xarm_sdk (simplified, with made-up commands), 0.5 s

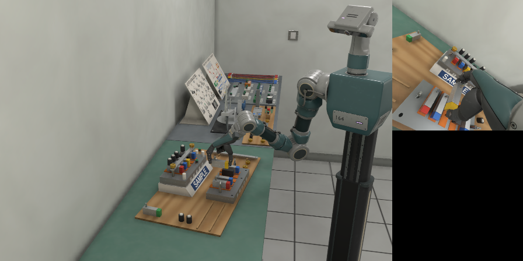R 302 -446 146, 0 -1 -100, 38 -93 0, 71, tips 15 5 125, 24 91 125, 6 91 125, -10 43 56, -22 41 51. Base. Camera 1581 572 959, -69 -62 -38, -67 74 -1
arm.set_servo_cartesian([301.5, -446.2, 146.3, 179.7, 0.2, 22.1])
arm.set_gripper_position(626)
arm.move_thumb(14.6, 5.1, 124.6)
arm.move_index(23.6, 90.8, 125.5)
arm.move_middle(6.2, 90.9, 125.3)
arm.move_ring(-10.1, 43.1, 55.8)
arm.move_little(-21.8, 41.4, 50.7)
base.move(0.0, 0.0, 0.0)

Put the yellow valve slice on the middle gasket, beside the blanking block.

arm.set_servo_cartesian([263.2, -441.3, 103.0, 180.0, 0.4, 22.0])
arm.set_gripper_position(497)
arm.move_thumb(15.6, 25.8, 123.4)
arm.move_index(22.8, 80.6, 125.6)
arm.move_middle(6.2, 80.9, 124.3)
arm.move_ring(-10.4, 42.5, 56.0)
arm.move_little(-21.4, 41.4, 50.6)
